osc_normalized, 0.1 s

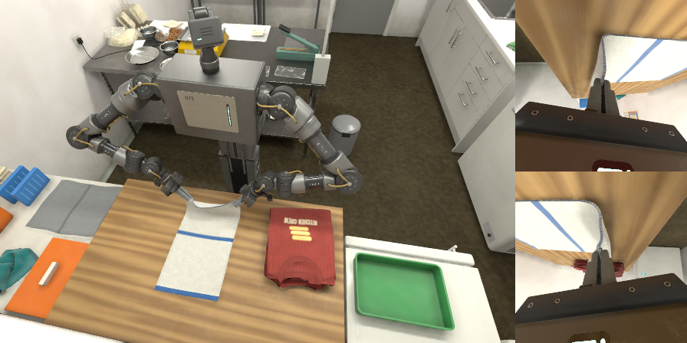R 281 -129 100, 17 67 -72, -96 -6 -28, 4. L 267 104 100, 23 -65 -72, 96 5 27, 3. Base. Camera 835 368 1143, -58 -16 -79, -23 97 -3

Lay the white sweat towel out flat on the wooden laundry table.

[-0.051, -0.001, -0.049, 0.000, -0.058, 0.003, 0.93, -0.050, -0.002, -0.053, 0.011, -0.056, -0.002, 1.00, 0.000, 0.000, 0.000]
